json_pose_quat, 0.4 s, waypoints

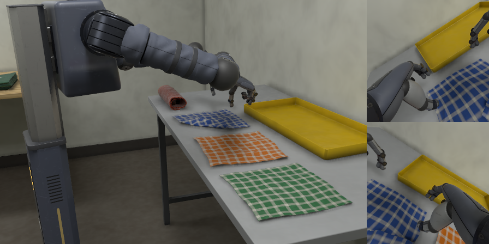R 645 11 102, 4 22 -98, 100 -9 2, 64, tips 15 8 124, 23 88 126, 6 87 125, -10 40 66, -21 39 60. L 680 200 103, -4 -22 -98, -96 28 -2, 65, tips 15 -6 125, 24 -86 125, 6 -86 126, -10 -40 66, -21 -39 59. Base. Camera -224 -1229 530, 42 85 -32, 89 -45 -4
{"right": {"position": [0.645, 0.011, 0.102], "rotation": [0.067, -0.732, -0.672, -0.087], "gripper": 0.064, "thumb": [0.015, 0.008, 0.124], "index": [0.023, 0.088, 0.126], "middle": [0.006, 0.087, 0.125], "ring": [-0.010, 0.040, 0.066], "little": [-0.021, 0.039, 0.060]}, "left": {"position": [0.680, 0.200, 0.103], "rotation": [0.081, 0.596, -0.795, 0.076], "gripper": 0.065, "thumb": [0.015, -0.006, 0.125], "index": [0.024, -0.086, 0.125], "middle": [0.006, -0.086, 0.126], "ring": [-0.010, -0.040, 0.066], "little": [-0.021, -0.039, 0.059]}, "base": [0.000, 0.000, 0.000]}

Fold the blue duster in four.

{"right": {"position": [0.645, 0.010, 0.060], "rotation": [0.067, -0.732, -0.672, -0.088], "gripper": 0.050, "thumb": [0.015, 0.014, 0.124], "index": [0.023, 0.084, 0.126], "middle": [0.006, 0.082, 0.125], "ring": [-0.010, 0.041, 0.065], "little": [-0.021, 0.039, 0.059]}, "left": {"position": [0.681, 0.199, 0.060], "gripper": 0.058, "thumb": [0.015, -0.011, 0.125], "index": [0.024, -0.083, 0.125], "middle": [0.006, -0.083, 0.125]}, "base": [0.000, 0.000, -0.001]}
